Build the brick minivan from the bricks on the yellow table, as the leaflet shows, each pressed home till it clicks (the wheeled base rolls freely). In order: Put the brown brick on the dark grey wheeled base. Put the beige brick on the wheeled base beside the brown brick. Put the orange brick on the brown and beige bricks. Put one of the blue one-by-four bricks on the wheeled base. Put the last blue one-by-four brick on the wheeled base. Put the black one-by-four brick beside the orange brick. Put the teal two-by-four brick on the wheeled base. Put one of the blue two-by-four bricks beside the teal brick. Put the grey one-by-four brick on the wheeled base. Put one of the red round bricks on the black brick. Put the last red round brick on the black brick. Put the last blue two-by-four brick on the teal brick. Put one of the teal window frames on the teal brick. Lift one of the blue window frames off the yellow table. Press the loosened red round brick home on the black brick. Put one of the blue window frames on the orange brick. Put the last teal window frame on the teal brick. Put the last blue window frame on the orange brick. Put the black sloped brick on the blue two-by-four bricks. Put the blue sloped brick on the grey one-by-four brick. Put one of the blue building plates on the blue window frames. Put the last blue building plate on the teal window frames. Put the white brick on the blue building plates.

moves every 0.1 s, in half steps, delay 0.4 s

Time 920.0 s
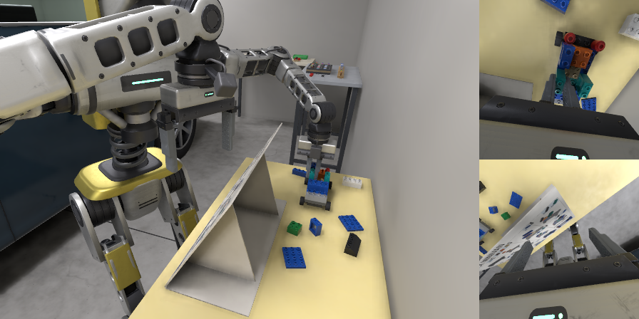C527 R487554357500600500430501428110e436517309 L563614447500600500595500469014e533532506

L501500502
hold
hold
hold
L500500500500500500511
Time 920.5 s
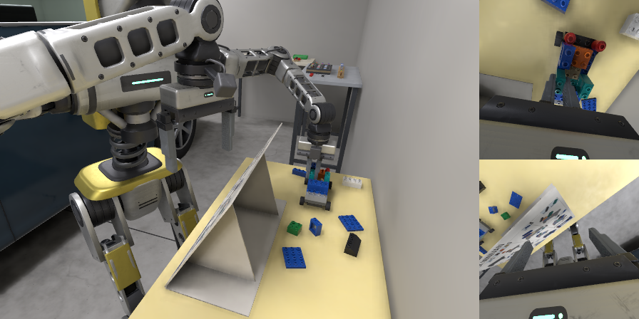C527 R487554357500600500430500428110e436517309 L563614447500600500595500469014e533532506

hold
hold
hold
L500496500
L500472500
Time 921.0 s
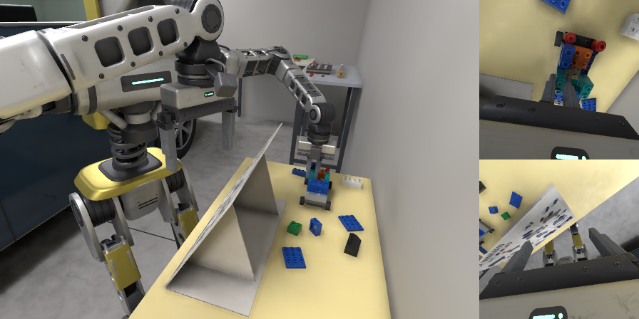C527 R487554357500600500430500428110e436517309 L563614447500600500595500469025e533532506

L501448497500504500500
L506450483500530500500
L515466463500560500500
L518484448500578500500
L518494441500584500511
